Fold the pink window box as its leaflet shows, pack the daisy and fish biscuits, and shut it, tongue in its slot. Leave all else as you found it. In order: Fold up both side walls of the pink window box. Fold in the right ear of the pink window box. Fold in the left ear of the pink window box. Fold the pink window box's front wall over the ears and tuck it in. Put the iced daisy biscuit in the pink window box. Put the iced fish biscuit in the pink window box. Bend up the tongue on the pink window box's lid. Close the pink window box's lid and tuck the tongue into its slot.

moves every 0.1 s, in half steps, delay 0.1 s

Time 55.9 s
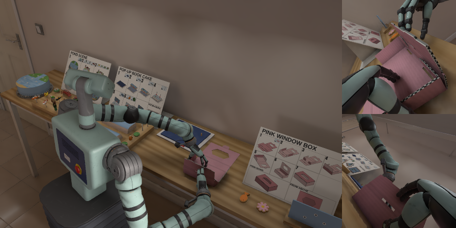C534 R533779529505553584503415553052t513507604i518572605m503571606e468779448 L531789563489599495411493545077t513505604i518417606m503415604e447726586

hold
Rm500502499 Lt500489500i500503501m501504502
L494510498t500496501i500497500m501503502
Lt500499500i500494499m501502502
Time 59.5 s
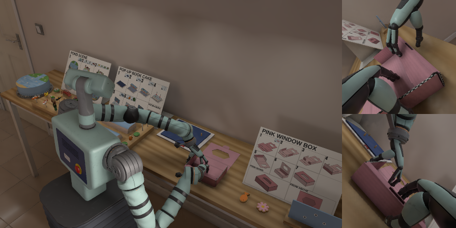C534 R537785537517595526550469581046t513514604i518571605m503575606e477779454 L530789563489599495411493545081t512508604i517415605m503410603e446726588

R498502498
Rt500496500i500497500m500494499 Lm502505503
R498502498498500502500t500499500i500499500m500499499 Lm502506503
R500506502487500509500t500501500i499500500m500495500 L490510499t500502500i500496499m502504504
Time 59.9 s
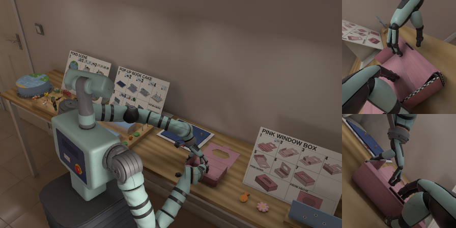C534 R537785536517595526550469581046t513513604i518571605m503572605e477779454 L530789563489599494411493545081t513509604i517414605m503410604e446725588

R504510508475500517500t500504500i500496500m500499500 L486510501m502504503
R506512508469500518500t500506500i500494500m500498500
R504512506473500517500t500506500i500494500m500498500
R502508504481500511500t500505499i500494500m500497500 Lm502507502
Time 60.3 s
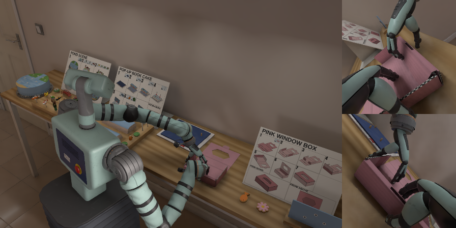C534 R537788537504600507553491585039t513518604i518569605m503570605e487776459 L530789564489599494411493545081t513511603i517411604m503408605e445725590

R500502500t500504499m500497500 Lm502507502
Rt500504500i500495500m500497500 Lm502508502
Rt500503500i500495500m500497500
Ri500495500 Lm502509502
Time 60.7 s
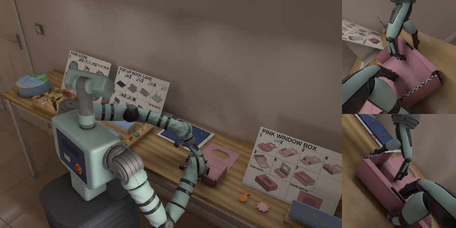C534 R537788537503600504553495585033t513522604i518567605m503568605e489775460 L530789564489599494411493545081t513510603i517411604m503408605e445725591

Rt500502500i500494500m500497500
Rt500502500m500497500 Lm501510502
Rt500502499i500494499
Rt500502499m500497499 Lm501510503
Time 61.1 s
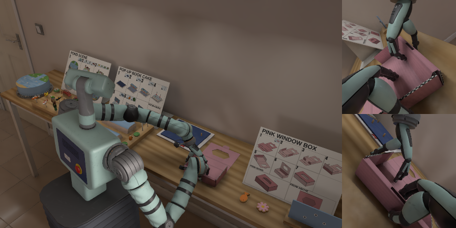C534 R537788537503600504553496585028t513524604i518565606m503565605e489775460 L530789564489599494411493545081t513510603i517411604m503408605e445725591

R496498498 Lm502511503
R494498496t500501500
R494498496
R496498498m500499500 Lm501511503
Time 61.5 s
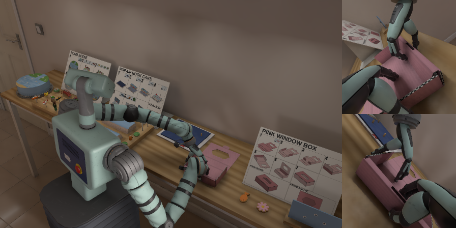C534 R537788537503600504553496585025t513526603i518564605m503564605e489775459 L530789564489599494411493545081t513510603i517411604m504409605e445725591

Lm501512502
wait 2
R498500500t500501500i499494500m500498500 Lm500512503
R496504500
R496506498
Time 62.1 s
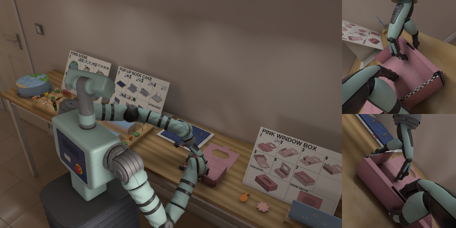C534 R537789537502600504553496585024t513527603i518563605m503563605e489776459 L530789563489599494411493545081t513510603i517411604m504409605e445725590

R498504498t500502500i500495499m500498500
Rt500503500i500494499m500498500 Lm501513502
Rt500504499i500494499m500497500
Rt500505499i500493499m500497500
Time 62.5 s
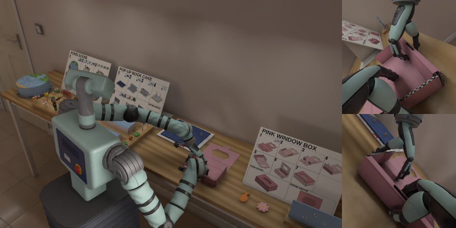C534 R537789537502600504553496585020t513528603i518560605m503561605e488776459 L530789563489599494411493545081t513510603i517411604m504409605e445725590

Rt500506498i500493498m500497499 Lm500513502
Rt500507498i500492498m500497499
Rt500508498 Lm500513503
Ri499493499m500498500 Lm501514503
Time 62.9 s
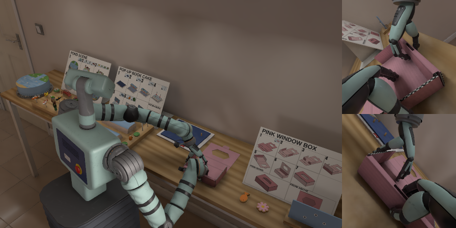C534 R537790537502600504553496585015t513531603i518557604m503558604e488776459 L530789563489599494411493545081t513510603i517411604m503410605e446725590

Rt501509497i499492499m500497500
R500500502t501511496i499490498m500496499
R500502500t501513495i500489497m500495499
Rt501514495i500489497
Rt502515494i500488497 Lm501515502
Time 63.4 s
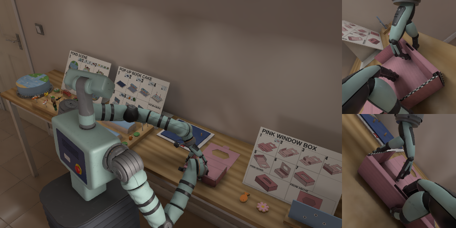C534 R537790537503600504553495585012t513531603i518556605m503556604e488776459 L530789563489599494411493545081t513510603i517411604m503409605e446725590

Rt502516494m500496499
Rt502517493i499488496m500496499
Rt502519492i499488496m500495499 Lm501515502
Rt502519491i499487495
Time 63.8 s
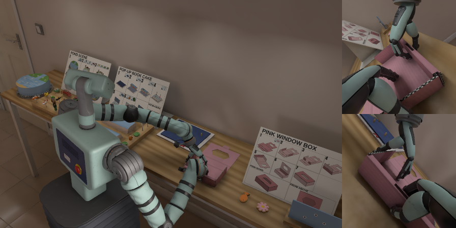C534 R537790536503600504553495585007t514533603i518552604m503553604e488776459 L530789563489599494411493545081t513510603i517411604m503409605e446725590

Rt502519491i499488496m500496499 Lm501515502
Rt502520490m501496498
Rt502521490i499487495m501495498
Lm501516502
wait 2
R500496504t501516493i499491497m500497499
R500492504t500505498i500497499m500499499
R500474504504500498500t500499500i500501500m500501500 Lm502516502
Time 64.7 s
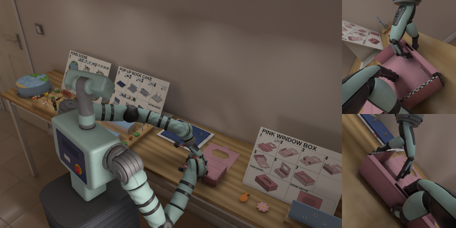C534 R537790536502600504553496585005t514534603i518552604m504552604e488776459 L530789563489599494411493545081t513510603i517411604m503410605e446725590

R498454500508500496500
R494442494510500495500t500501499i500501500m500501500e504496494
R489442485510500493500
R479462475510500493500t500500499i500501499m500502499 Lm500514503
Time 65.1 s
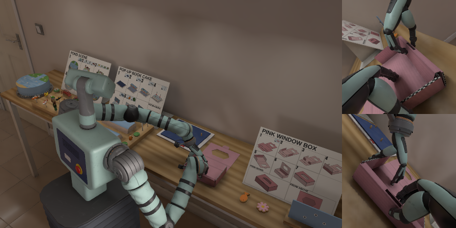C534 R536781536506599510552489584014t513528604i518555605m504555605e489775457 L530789563489599494411493545081t513510603i517411604m505412605e446725590

R476486469508500494500t500489500i500509500m500510500 Lm500513503
R483498479t499481501i500519500m500516501 Lm500513503
Rt499479501i500524500m500516501
Ri500521499m500509501
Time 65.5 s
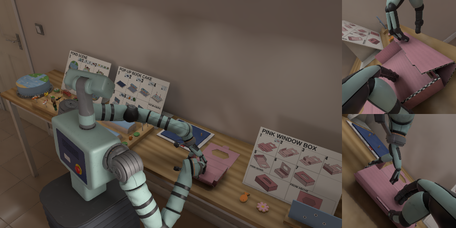C534 R533777531509599515552483584036t513518604i518566605m504566605e484775452 L530789563489599494411493545081t512510603i517411604m504411606e445725590

Ri499515498 Lm500513502
R500498500i500503500
Ri500493501m499502500
Ri500489501m499502500
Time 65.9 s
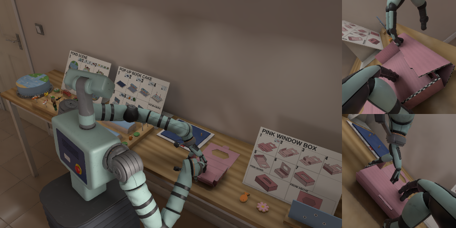C534 R533777531509599514552483584057t512507604i518582604m504571605e485775452 L530789563489599494411493545081t512511603i517411604m504411606e445725590

Ri500491501 Lm500512502
Lt501500500
hold
Rt500499500i500501500
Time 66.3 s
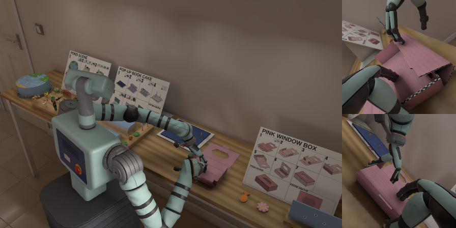C534 R533777531509599514552483584053t512507604i518572605m503572605e485775452 L530789563489599494411493546081t513511603i517411604m503411606e445725590

R496498500510500495500t500497501i500503500m500504501 Lm500511502
R492500500523500487500t500500501i501500500m500502501
R494502500531490482500t500501500i500499500
R504506500535478480500t501500500 Lt499500500
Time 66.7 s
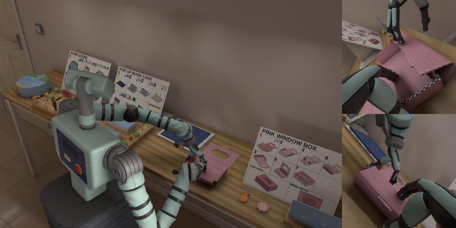C534 R532778531516594529547467582055t512506605i518573605m503574606e475777449 L530789563489599494411493546081t513511603i517411604m503411605e445725590

R512510503537470482500t500503500i500496500m500495500e470494468
R516510505539466484500t500504500i500495500e491490474 Lm500511502
R517508511531474488500i500495500m500495499e507492486 Lt500499500
R517506517518486493500t500504500i500495500m500495500e516498505 Lm500510502
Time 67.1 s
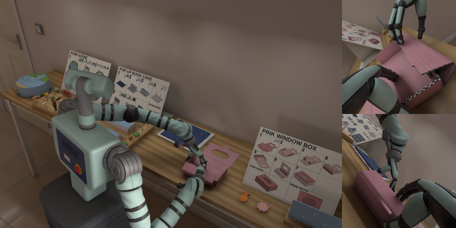C534 R535780533517581555524442578047t513509605i518568605m503570605e473776443 L530789563489599494411493545081t512511603i517411604m503411605e445725590

R513506519t500504500i500497500m500495500
R509508517500502500500t500501500i500499500m500499500
R501510514488512505500t501515498i500491499m500496499
R495514512473524511500t501517497i499490498m500495498
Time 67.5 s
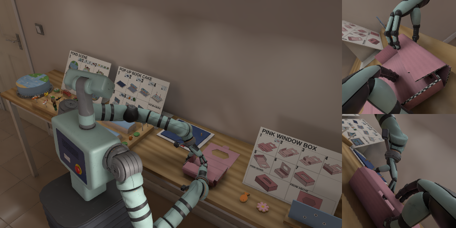C534 R538781536517581557524441577044t513510605i518566605m503568606e475776445 L530789563489599494411493546081t512510603i517411604m503411605e445725590

R493514510465532512500t501511499i500492499m500495499e492520542 Lm500509502
R491512510463536516500t501503500i500494499m500498500e493524558 Lm501509502
R495510510463528520500e519512553
R500510506461512522500t500501500i500493499m500498500e550496541 Lm501509502
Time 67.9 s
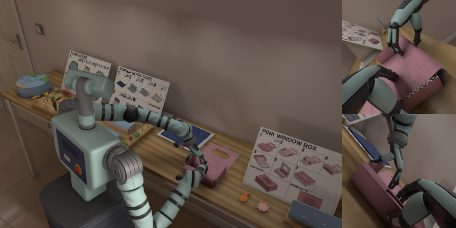C534 R536785538516595528549468581031t513519604i518562605m503563605e476780456 L530789563489599494411493545081t512510603i517411604m504411605e446725590

R500512502463504520500t500502500i500495500 Lm500509502
R500510500471500516500t500503499i500495500m500497500
R500504500481500511500t500503499i500496500
Rt500504499i500495499m500497500
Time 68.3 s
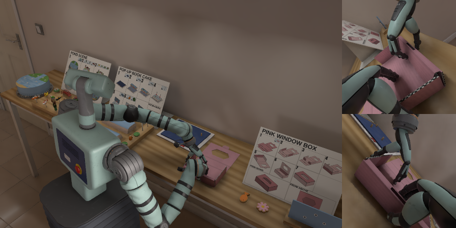C534 R536788537504600507553492584026t513522603i518559605m503560605e485778461 L530789563489599494411493545081t512510603i517411604m504411605e445725590

Rt500505500i500494499
Rt500505500i500494499m500497500 Lm499508502
Rt500506499i500493499m500497500
Rt499494502i500502501m500500501 Lm499507502
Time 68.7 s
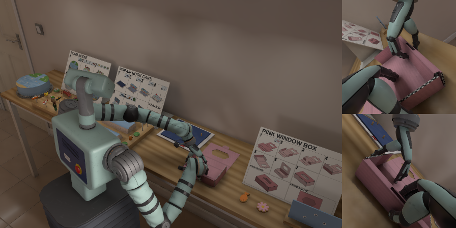C534 R536788537503600506553493585018t513527603i518557605m503558605e486777462 L530789563489599494411493546081t512510603i517411604m504411605e445725590

hold
R498498500t500492502i500503501
Rt500501500
R496502500498500500500t500507500i500499500
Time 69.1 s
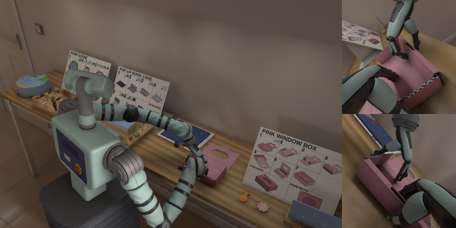C534 R536787537503600506553493585027t513520605i518560606m503559606e486777461 L530789563489599494411493546081t512510603i517411604m503411605e445725590

R494504500496500502500
R494504500t500506500 Lm500507502
R498504500t500506500
R498502500t500506500 Lm500506502
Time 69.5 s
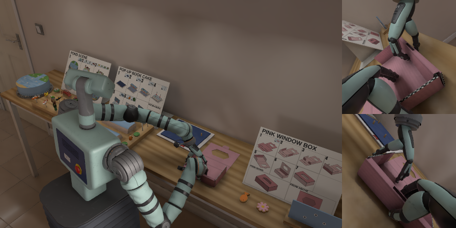C534 R536789537503600504553495585019t513528605i518560606m503559606e486778461 L530789563489599494411493546081t512510603i517411604m503411605e445725590

Rt500506500
Rt500503498i500496499m500498499
Rt501512495i499490497m500495498
Rt503520490i499484495m501492497
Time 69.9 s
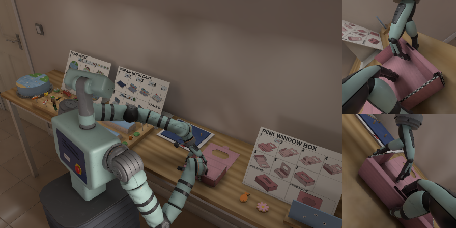C534 R536789537503600504553495585014t513532604i518558605m503558605e486778461 L530789563489599494411493546081t512510603i517411604m503411605e445725590

Rt503524489i499483495m501491497
Ri500487496
Rm500497499
hold
Lm500505502
hold
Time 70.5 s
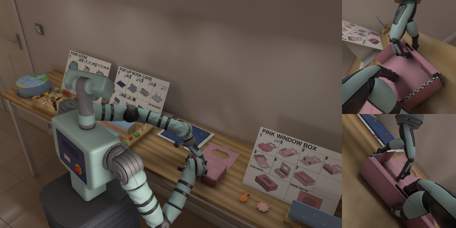C534 R535789537503600504553495585005t513535603i517553604m504553603e485778461 L530789563489599494411493545081t512510603i517411604m503410605e446725590

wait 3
Rt502519491i499491497 Lm501505502
R500496504t502516492i499493497m500498499
R500498504t502515493i500494498 Lm501505503
R502500504t502514494
R502502504t502513495i500495499m500499500
R502504502t502512495i500496499
hold
Lm501506501
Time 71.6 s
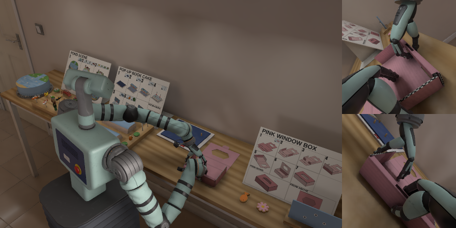C534 R535790537503600504553495585006t513535603i518553604m504553603e485778461 L529789563489599494411493545081t512510603i517411604m503410606e445725590

Rt501511496
hold
hold
Ri500496499
Rt501511496
hold
Ri499497499
hold
Rm500498499
hold
Rt501510496
hold
hold
hold
Lm501507502
hold
hold
hold
Rm500498499
hold
hold
Rt500510496
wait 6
R502496504t501513495i500495499m500496498
R502492504t501514494i500494498
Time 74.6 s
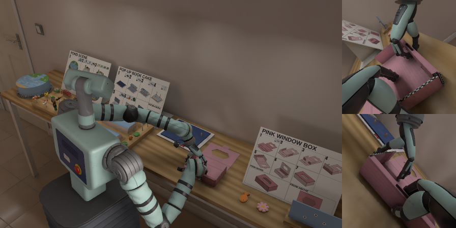C534 R536789537503600504553495585006t512535603i517553604m504553603e485778461 L530789563489599494411493545081t512510603i517411604m504410605e446725590

Rt500505498i500498499m500499499
R500494502t500499500i500501500m500501500
Ri500502500m500502500
Rt500499499i500502500m500502500 Lm500507503
